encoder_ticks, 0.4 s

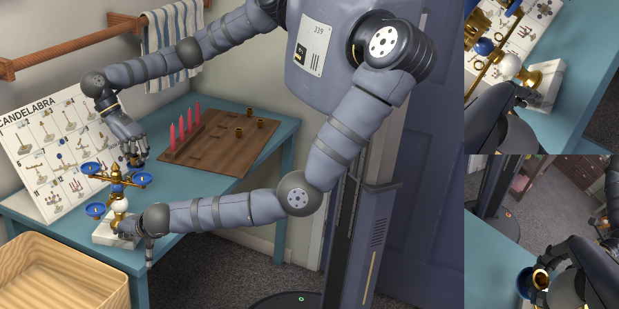R joints 42 41 -46 73 90 -98 -105, 477 -269 183, 0 -1 -100, -59 81 -1, 21, tips 16 30 124, 24 65 125, 6 65 125, -10 40 63, -21 39 57. L joints 31 1 -43 51 65 -47 -75, 527 -66 36, 12 -14 -98, -13 98 -16, 96, tips 15 12 123, 21 -106 124, 4 -106 125, -13 -107 122, -28 -104 102. Torso joints 848. Base. Camera 735 935 882, -36 -79 -49, -91 40 3
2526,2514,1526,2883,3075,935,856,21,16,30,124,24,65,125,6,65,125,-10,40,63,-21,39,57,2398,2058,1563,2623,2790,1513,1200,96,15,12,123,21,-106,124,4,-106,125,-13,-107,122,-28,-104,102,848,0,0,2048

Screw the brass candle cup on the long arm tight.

2329,2645,1647,3107,3038,1302,1385,5,16,45,119,23,57,123,6,57,122,-10,40,59,-21,40,54,2398,2058,1563,2625,2789,1512,1202,96,15,12,123,21,-105,124,4,-106,126,-13,-107,122,-28,-104,102,847,0,0,2048
